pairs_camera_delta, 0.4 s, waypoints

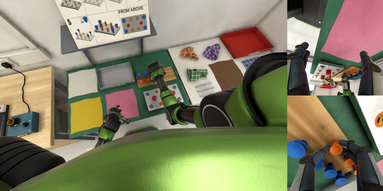R 91 -147 1013, -2 44 90, -30 85 -43, 21, tips 0 -19 146, 12 19 147, -12 20 146. L -149 137 856, 28 15 95, -58 -76 29, 126, tips 0 75 145, 12 -74 147, -12 -74 147. Base. Head -15 69. Camera 1730, 0 -36 -93

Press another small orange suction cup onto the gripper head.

R: position x=+0 y=+0 z=+0 rotation rx=-0.1 ry=+0.5 rz=+0.7 grip=-2 thumb thumb_x=+0 thumb_y=-1 thumb_z=+0 index index_x=+0 index_y=+0 index_z=-1 middle middle_x=+0 middle_y=-5 middle_z=+1 | L: position x=+0 y=+0 z=-1 | base forward=+0 left=+0 turn_left=+0.0
